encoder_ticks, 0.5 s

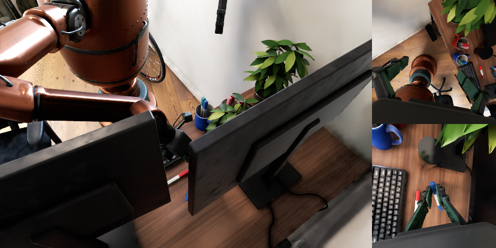R joints 4 108 -26 129 63 -34 -16, 517 -485 121, 48 6 -88, 83 -36 43, 14. L joints 105 38 -62 104 108 -100 94, 515 -36 353, 0 -1 -100, 3 -100 1, 138. Torso joints 354. Camera 556 -810 822, -12 55 -82, 98 21 0
2090,3277,1749,3511,2766,1659,1867,14,3248,2476,1337,3227,3280,915,3112,138,354

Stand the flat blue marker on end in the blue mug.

2145,3419,1521,3546,2640,2078,2018,0,3248,2476,1337,3228,3280,915,3113,138,354
